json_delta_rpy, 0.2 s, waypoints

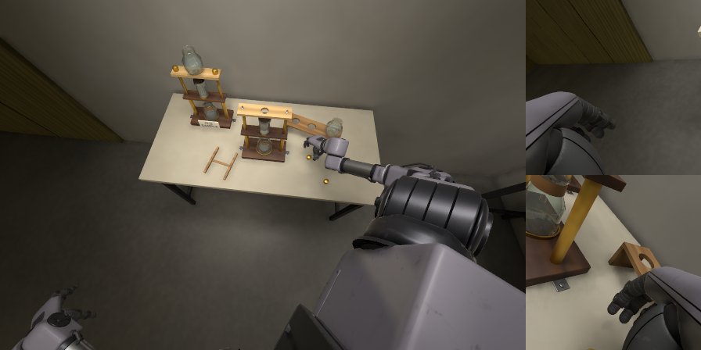R 289 -595 77, 0 1 -100, 86 -51 0, 71, tips 15 4 124, 24 90 126, 5 90 126, -15 90 122, -37 89 109. L 592 425 195, 0 0 -100, -100 0 0, 96, tips 15 12 123, 26 -105 124, 5 -106 125, -16 -106 122, -40 -102 103. Base. Camera 195 -47 932, 23 -32 -92, -81 -59 0

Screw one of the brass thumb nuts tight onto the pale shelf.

{"right": {"position": {"x": -2.1, "y": -9.1, "z": -23.0}, "rotation": {"roll": -0.4, "pitch": 0.0, "yaw": 0.4}, "thumb": {"thumb_x": 0.1, "thumb_y": -0.1, "thumb_z": 0.0}, "index": {"index_x": 0.4, "index_y": 0.1, "index_z": 0.0}, "middle": {"middle_x": 0.0, "middle_y": 0.2, "middle_z": 0.0}, "ring": {"ring_x": -0.4, "ring_y": 0.1, "ring_z": 0.0}, "little": {"little_x": -0.5, "little_y": -0.1, "little_z": 0.0}}, "left": {"position": {"x": 0.0, "y": 0.1, "z": 0.0}}, "base": {"forward": -0.1, "left": 0.0, "turn_left": 0.0}}
